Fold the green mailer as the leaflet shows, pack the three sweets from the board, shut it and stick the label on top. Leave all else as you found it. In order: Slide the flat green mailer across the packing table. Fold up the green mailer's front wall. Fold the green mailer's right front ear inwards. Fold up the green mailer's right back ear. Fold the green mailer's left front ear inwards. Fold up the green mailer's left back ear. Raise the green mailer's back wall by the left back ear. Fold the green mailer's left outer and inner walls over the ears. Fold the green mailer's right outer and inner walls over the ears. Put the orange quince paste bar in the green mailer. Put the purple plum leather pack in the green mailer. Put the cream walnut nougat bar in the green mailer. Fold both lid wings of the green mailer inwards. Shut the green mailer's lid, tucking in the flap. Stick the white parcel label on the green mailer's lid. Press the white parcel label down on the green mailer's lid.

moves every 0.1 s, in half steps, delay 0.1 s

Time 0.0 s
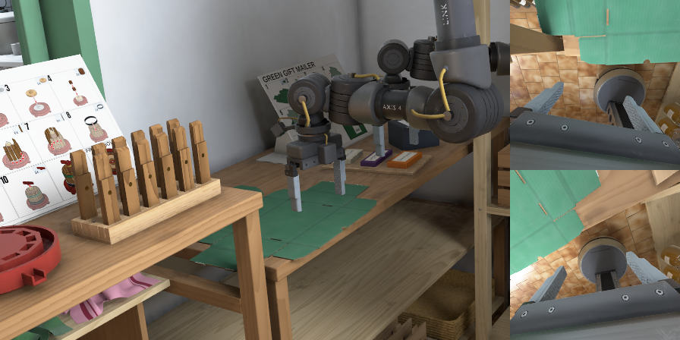C516 R574618655500600500578500563110e650568640 L521622586500600500578500563110e582570539

hold
B495500498
B482500492
B466501483
B454501477
B449501476
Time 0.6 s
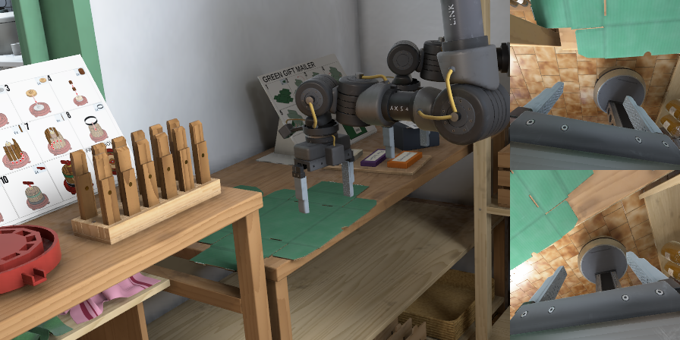C516 R582619650501600500580500560110e656568634 L527622584500600500580500560110e585570534

B450501478
B461501481
B476500488
B492500499
B500500513
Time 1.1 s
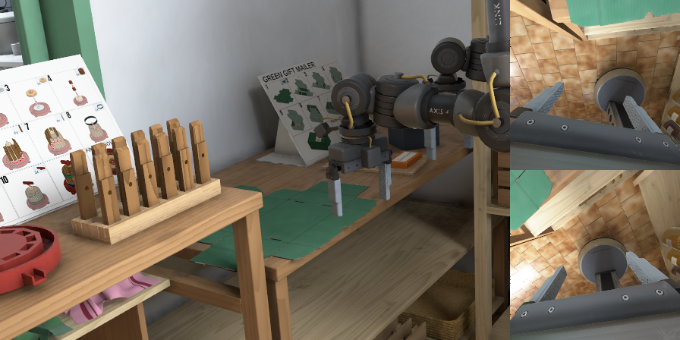C516 R600618635500600500583500555110e674568614 L541621573500600500583500555110e595570520

B501500530
R499500498 L499500498 B500500547
B500500559
R500498494 L502500493 B500500566
L501500498 B500500568
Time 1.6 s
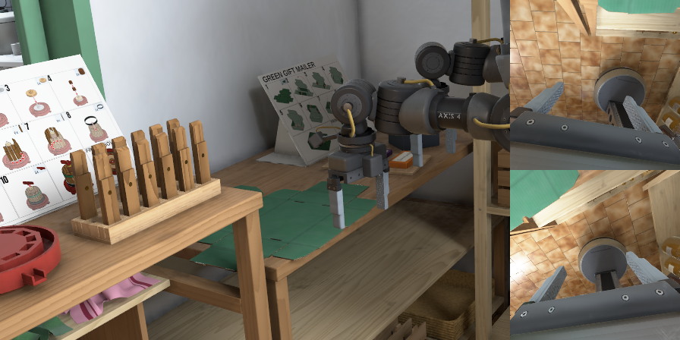C516 R588618627500600500574500567110e666568616 L539622556500600500574500567110e600570513

B500500564
R500500502 B500500557
B500500543
L500500500 B500500527
R502500502 B501500510
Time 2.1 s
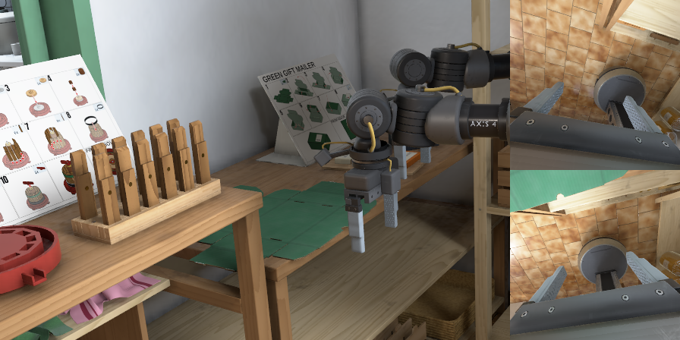C516 R574618612500600500559500581110e652568617 L542622532500600500559500581110e612570503

L498500506 B510500498
B526500492
L496500504 B541500489
B550499488
B553499487
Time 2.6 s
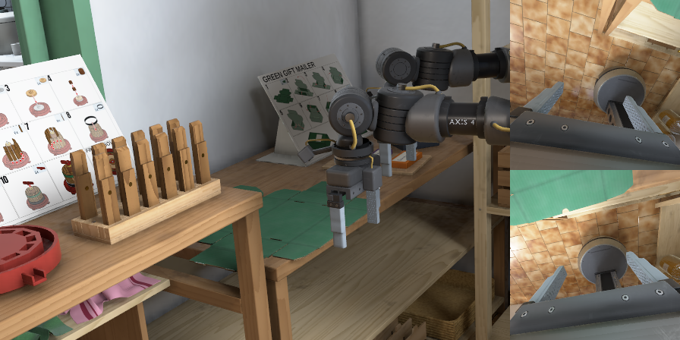C516 R565618620500600500560500580110e644568623 L532621541500600500560500580110e604570508

B548500489
L506498497 B538500492
B521500494
hold
hold
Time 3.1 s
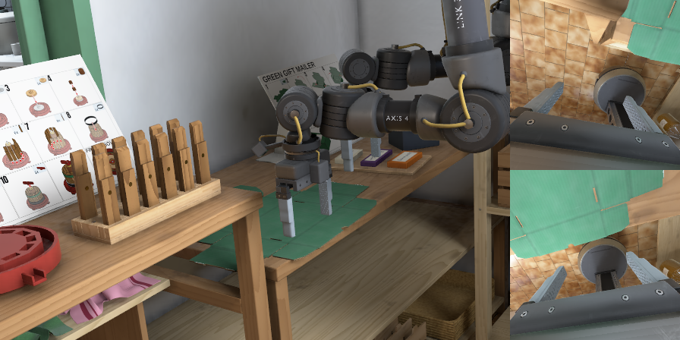C516 R551619636500600500562500578110e629568637 L514622558500600500562500578110e584570523

hold
hold
hold
hold
R500508500e500508500 L500508500e500508500
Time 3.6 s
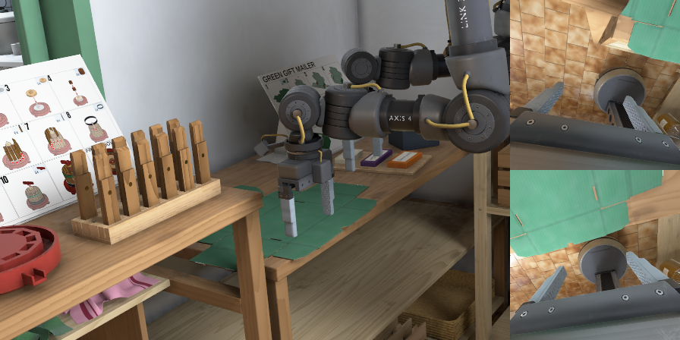C516 R551618635500600500562500578110e629568637 L515622557500600500562500578110e584570523

R502522498e500522500 L502522498e500522500
R502538498e500536500 L502538498e500536500
R500550500e500542500 L500550500e502542504
R500552502e500544500 L500552502e502544504
R500546500e500542500 L500544502e500542502
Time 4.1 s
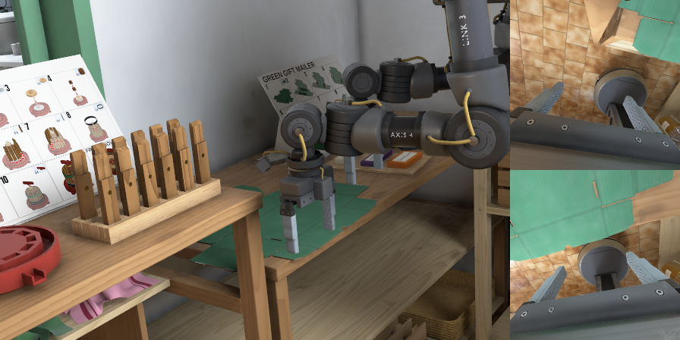C516 R551628634500600500562500578110e629575637 L515631557500600500562500578110e584577524

R502540500e500542500 L500540500e500542500
R500538500e500542500 L500540498e500542500
R500536500e500542500 L500536500e500542498
R500528500e500540500 L500528502e497540494
hold
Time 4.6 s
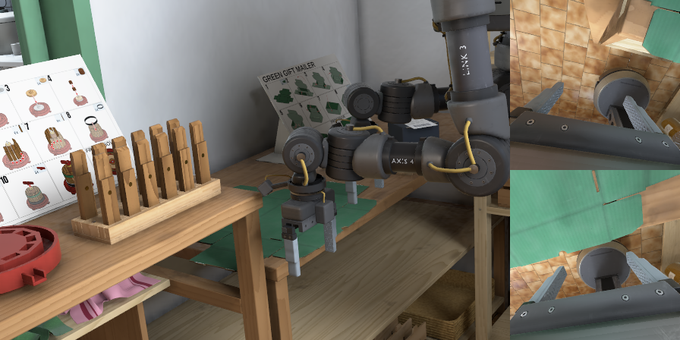C516 R551637634500600500562500578110e629586637 L515641557500600500562500578110e584588524

hold
hold
hold
L500500500
E497500
